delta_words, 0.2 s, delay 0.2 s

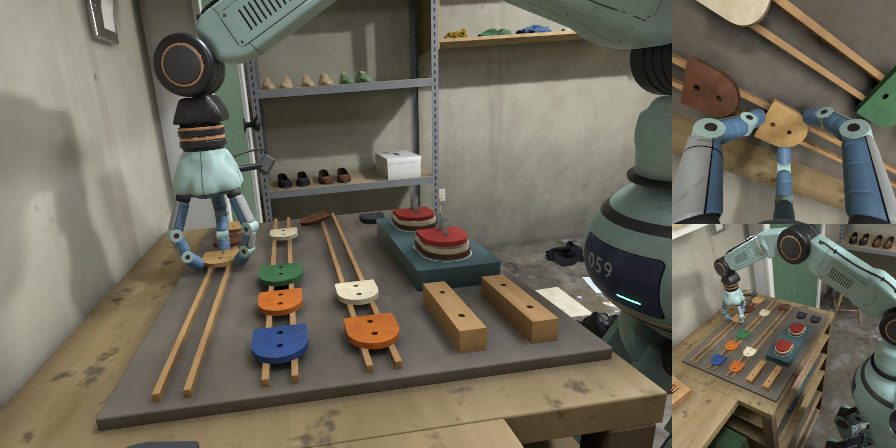R -180 199 577, 0 100 0, 11 0 -99, 48, tips 0 -32 147, 28 16 147, -28 16 146. Base. Camera 229, -2 28 96, 100 7 0

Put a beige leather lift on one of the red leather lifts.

R up 11 close 15t500516494i480488491m519489492 B500500500
